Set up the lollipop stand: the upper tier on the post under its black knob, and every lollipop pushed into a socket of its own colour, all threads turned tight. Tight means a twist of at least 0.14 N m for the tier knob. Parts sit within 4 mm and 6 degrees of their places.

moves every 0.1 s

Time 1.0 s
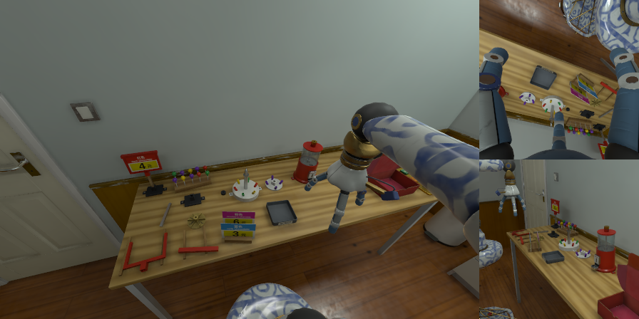C537 R564599329500600499401500488142t500418647i571541647m429541647e559541248

hold
R500497500
R500491500e500491500
R500483500e500482500
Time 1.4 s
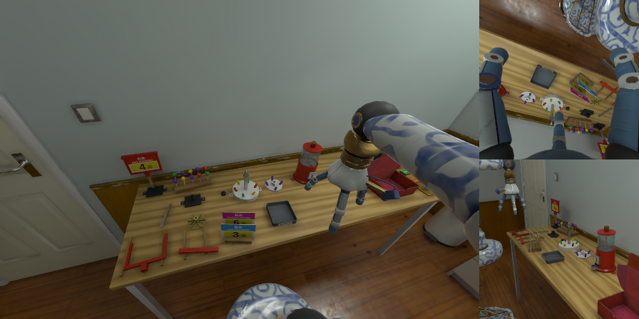C537 R564599329500600499401500488142t500418647i571541647m429541647e559542248

R500477500e500478500
R500474500e499479500
R500477500e500480500
R500480500e500480500
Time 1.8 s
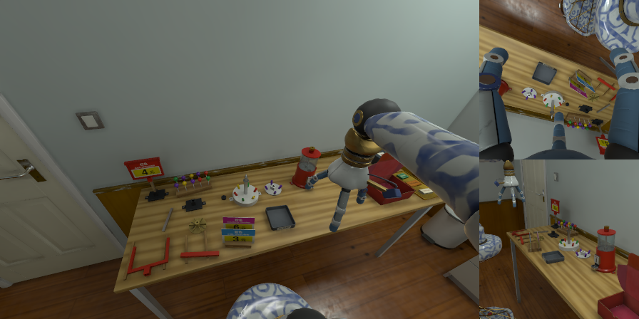C537 R564597329500600499401500488142t500418647i571541647m429541647e559542248

R500481500e500480500
R500481500e500480500
R500482500e500480500
R500487500e501481500
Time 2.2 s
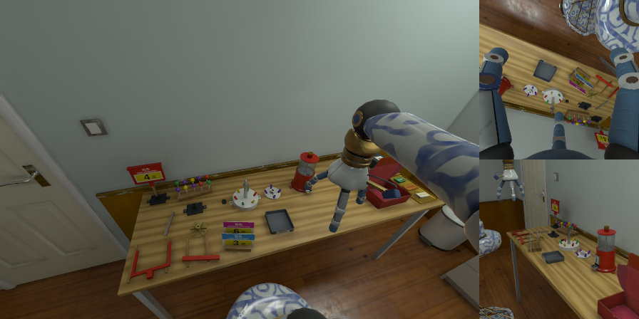C537 R564598329500600499401500488142t500418647i571541647m429541647e558542248

hold
hold
hold
hold
hold
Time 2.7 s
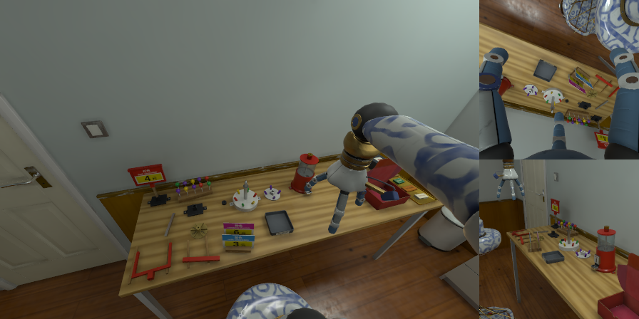C537 R564599329500600499401500489142t500418647i571541647m429541647e559541248

B501501501
B506505503
B515511507
B524517511
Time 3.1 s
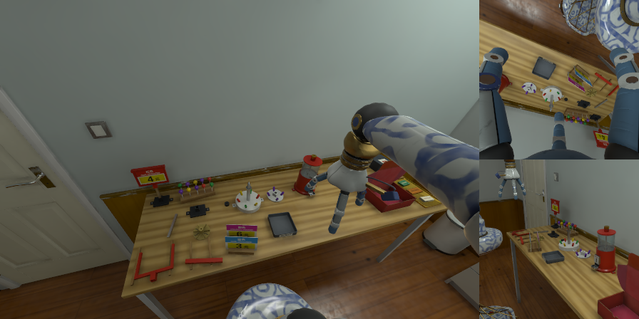C537 R564599329499600499401499489142t500418647i571541647m429541647e560541247

B531523515
B537528518
B541532520
B543533521
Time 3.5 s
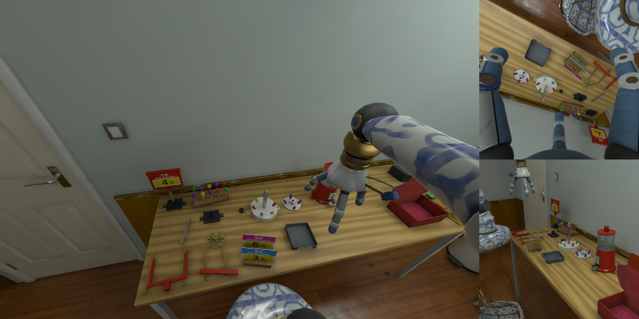C537 R564599329500600499401500488142t500418647i571541647m429541647e561541246

B543533522
B541532521
B538529518
B532524515
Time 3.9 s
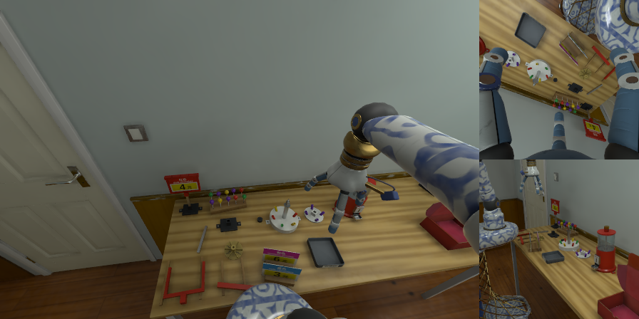C537 R564599329500600499401500488142t500418647i571541647m429541647e561541246

B525519512
B517513509
hold
hold
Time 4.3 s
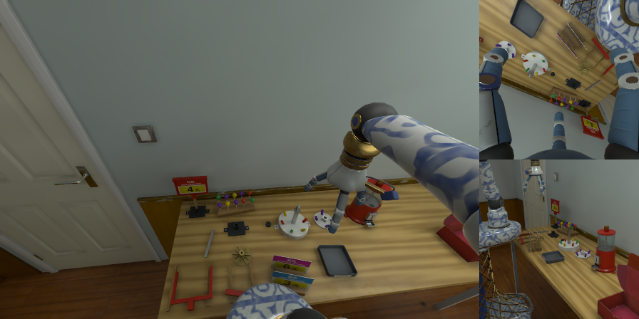C537 R564599329500600499401500488142t500418647i571541647m429541647e559541248

hold
hold
hold
hold
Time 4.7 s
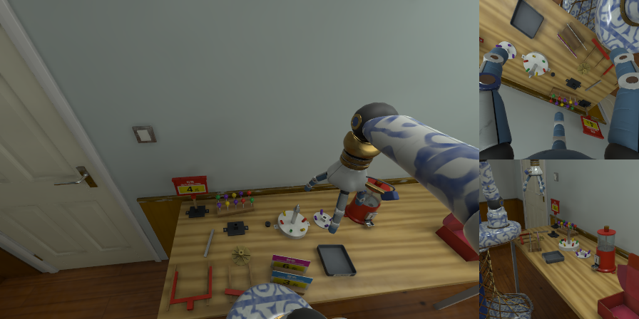C537 R564599329500600499401500488142t500418647i571541647m429541647e559541248

hold
hold
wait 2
R500498502501502499500
R500497505502505497500e488496501
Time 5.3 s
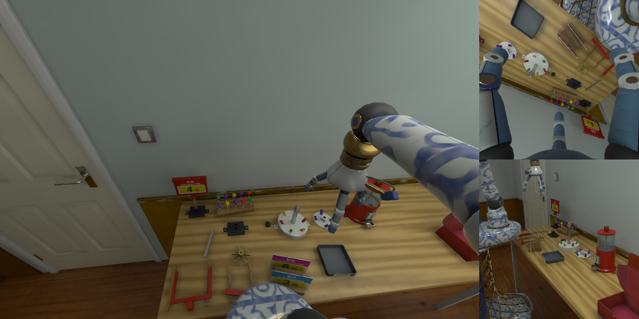C537 R564599330500600500401500490142t500418647i571541647m429541647e558541248

R501496507502507495500e481494503
R500495510503509494500e477493506
R501496514504511494500e474493509
R502500517503513494500e472493514
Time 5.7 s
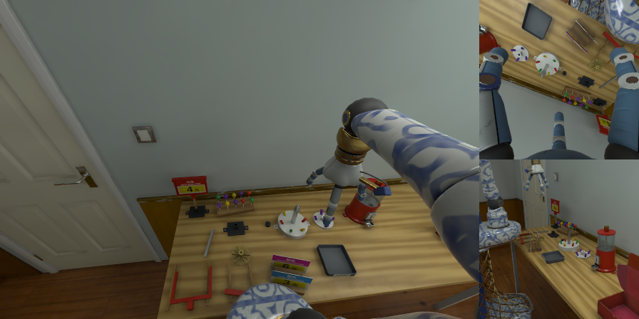C537 R564597334509600503400508503142t500418647i571541647m429541647e548538251

R504504521503514493500e472493521
R507509524503515493500e473495526
R510516526502515495500e478497532
R513524527501515496500e485500537
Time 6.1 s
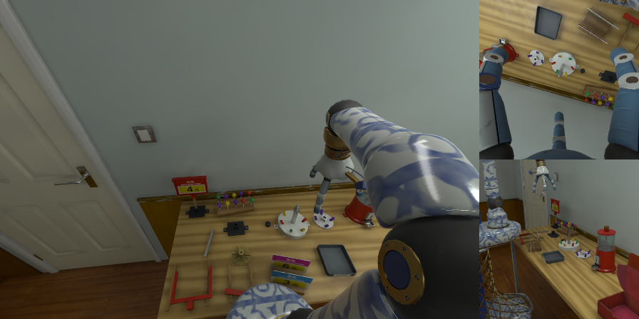C537 R568602345518598503405517526142t500418647i571541647m429541647e537536263

R517530527501516498500e492502539
R520536525501516500500e500505540
R522540522501516502500e509507538
R523542518501516504500e517509535
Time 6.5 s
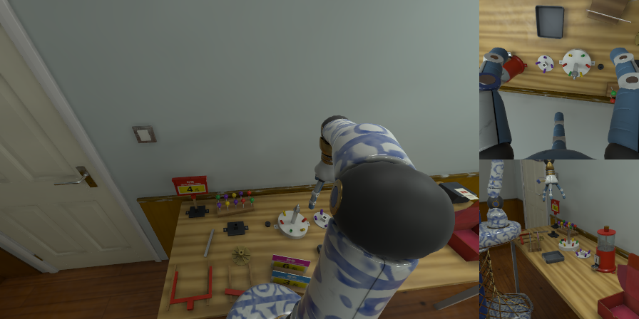C537 R576618355518598498414517549142t500418647i571541647m429541647e537538281

R523542515502515506500e522510530
R522541512503515506500e525511525
R520537508503514506500e526511519
R517531506503512507500e525510513
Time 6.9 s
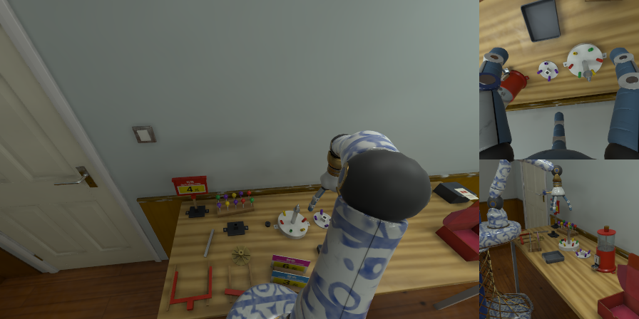C537 R585636360508600497427508568142t500418647i571541647m429541647e548543293

R514525504503510506500e523509509
R510519502503508504500e518507505
R506513501502505503500e512505502
R503506501501503502500e507502501
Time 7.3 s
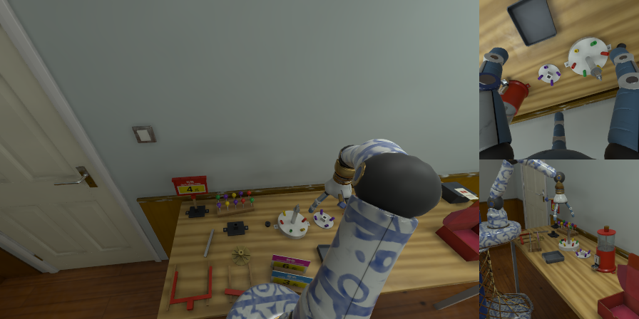C537 R590645362501600499436501576142t500418647i571541647m429541647e556546296

hold
R500500500
hold
hold
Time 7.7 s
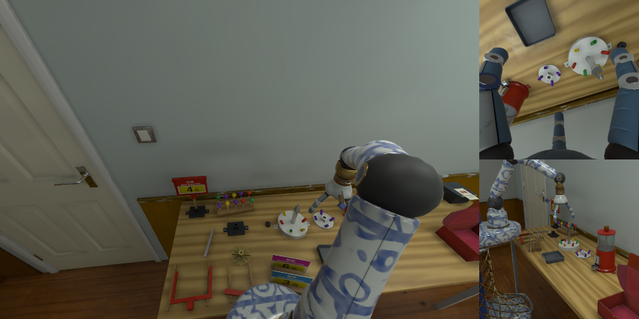C537 R590646362500600500436500577142t500418647i571541647m429541647e557547296

R505508505t500504500i497498500m503498500
R510517512t500509500i492495500m508495500
R515525519t500512500i490494500m510494500
R518531522t500510500i491495500m509495500
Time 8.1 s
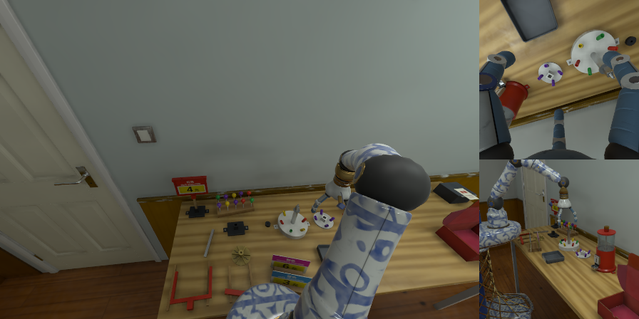C537 R595654368500600499436500577126t500429647i562535647m438535647e561551302

R519534524t500507500i491495500m509495500
R520534525t500505500i491495500m509495500
R520534525t500505500i491495500m509495500
R520535524t500506500i491495500m509495500
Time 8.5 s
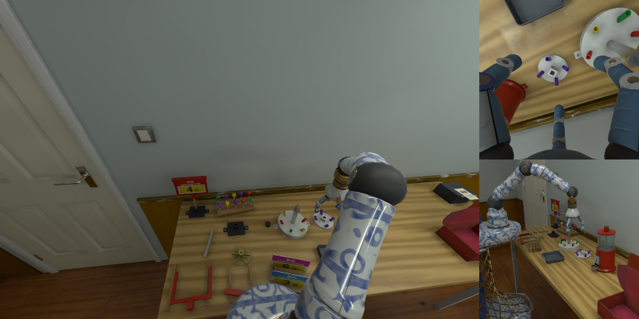C537 R603670379499600499437500577105t500436647i551530647m449530647e569564314

R519536524t500507500i491495500m509495500
R519536524501499499500t500508500i490495500m510495500
R518536523t500508500i490494500m510494500
R516534520t500508500i490494500m510494500
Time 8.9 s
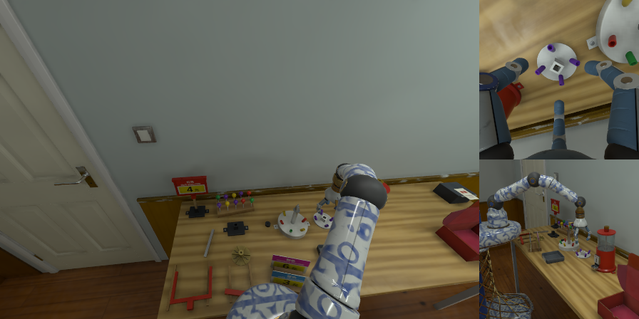C537 R611686388500600499436500577082t500446647i540523647m460523647e576582324

R512528514t500508500i490494500m510494500
R507520509t500508500i489494500m511494500
R503510504t500510500i489494500m511494500
R501503501t500512499i495497499m505497499
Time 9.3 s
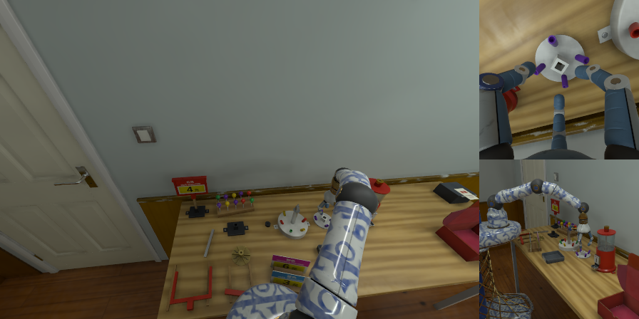C537 R614693392500600500436500577056t500457647i528516647m472516647e578593328

Rt500512499i496497499m504497499
Rt500512500
Rt500507498i488493496m512493496
Rt500501500i499500500m501500500
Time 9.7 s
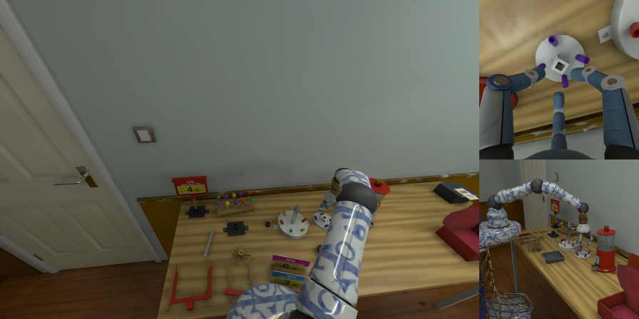C537 R614693392500600500436500577037t500470646i521512645m479512645e578593328

R500500500t500502500i499500500m501500500
R499506500t500513496i489494495m511494495
R499512500t500500501i503502501m497502501
R499516500t500498501
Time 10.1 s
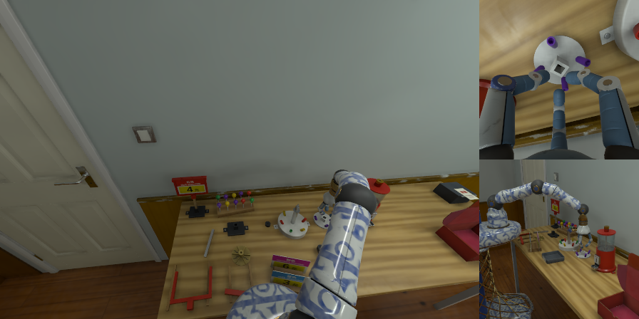C537 R614696392500600500436500577030t500474645i519511644m481511644e578594328

R499517499500501500500
R499516499
R499515500t500502500i498499500m502499500
R500515500t500508500i493496500m507496500
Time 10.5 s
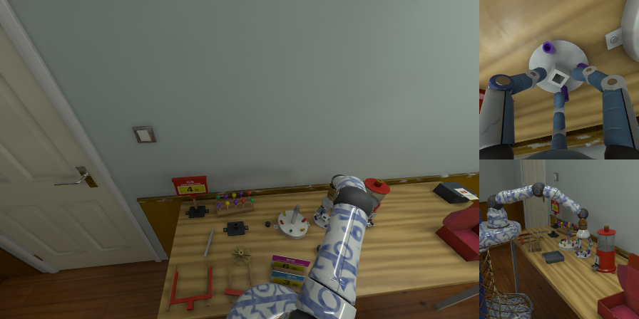C537 R613704391500600500437500577039t500472646i524514646m476514646e579598330

R500513500t500504500i498499500m502499500
R500507500t500509497i489494496m511494496
Rt500519491i476486486m524486486
Rt500529483i465479473m535479473
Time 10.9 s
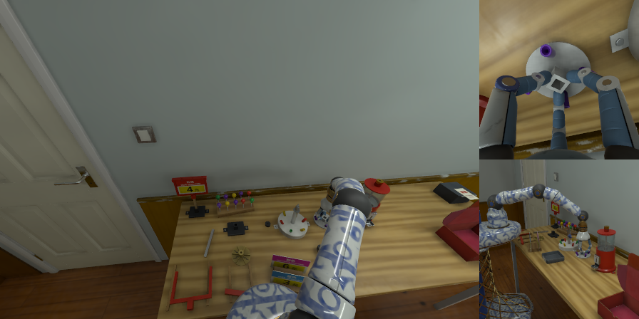C537 R613707391500600500437500577024t500480645i518510645m482510645e579601330

Rt500528483i464480471m536480471
hold
Ri465481472m535481472
Rt500526484
hold
R500499500
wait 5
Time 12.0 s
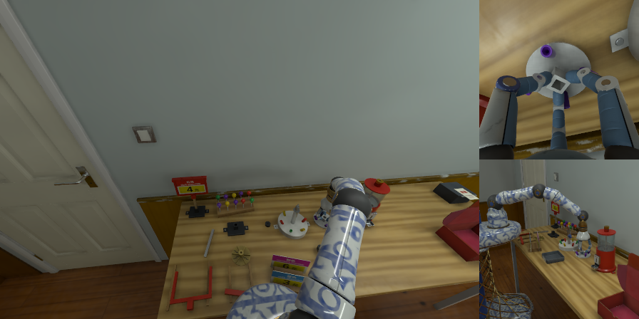C537 R613706391500600500437500577023t500481644i518509645m482509645e579601330

R500497500i464482472m536482472
R500488500
R500478500
R500474499
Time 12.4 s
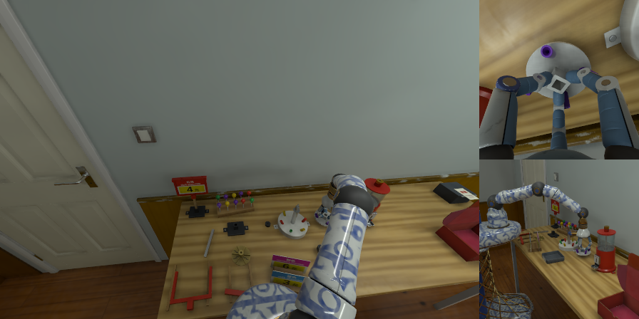C537 R614700392500600500437500577023t500482644i518509645m482509645e579597330

R499476499
R500486500
R500495500
hold
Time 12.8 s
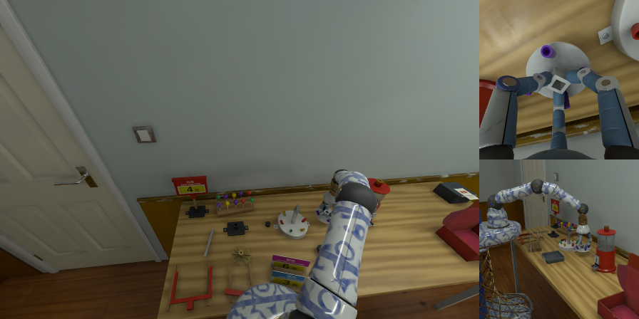C537 R613695391500600500437500577023t500482644i518509645m482509645e578593328

hold
R497490499500496500500
R493478499500491500500
R486469498500486500500
